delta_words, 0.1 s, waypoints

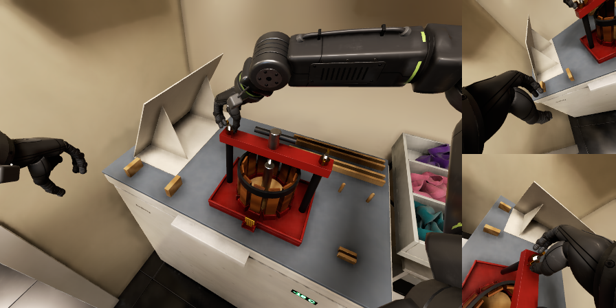R -8 307 416, 0 100 0, -67 0 74, 24, tips 9 21 105, 20 56 105, 5 58 106, -8 34 55, -18 33 50. L -299 303 246, 0 100 1, -14 1 -99, 39, tips 13 -13 105, 20 -64 105, 5 -65 105, -9 -34 55, -18 -33 50. Base. Head -17 44. Camera 556, 0 70 72, 100 0 0

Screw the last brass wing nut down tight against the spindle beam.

R down 1 cw 1 close 15t516504498i500503500m498496497r500500500l500500500 L right 1 ccw 1 open 1t500501500i501500500m500499500r500500500l500500499 B500500501 E503501
